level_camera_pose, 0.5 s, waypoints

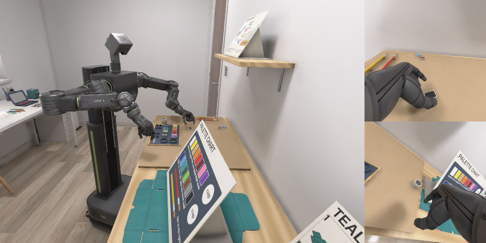R -161 424 885, 0 100 0, 94 0 -33, 27, tips 12 12 105, 13 66 106, 5 37 62, -9 34 56, -18 33 50. L 66 508 1304, 23 70 -68, -95 0 -31, 30, tips 13 -10 105, 13 -68 105, 5 -37 62, -8 -33 54, -18 -33 48. Base. Camera 563, 1 36 93, 100 -3 0
R460606471500600500594500467027t500500500i500500500m500500500r500500500l500500500 L517627576523570432405500469030t500500500i500500500m500500500r500500500l500500500 B500500500

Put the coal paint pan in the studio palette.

Rl501500499 L517625575503579439400500496031t500499500r500500501l501500502
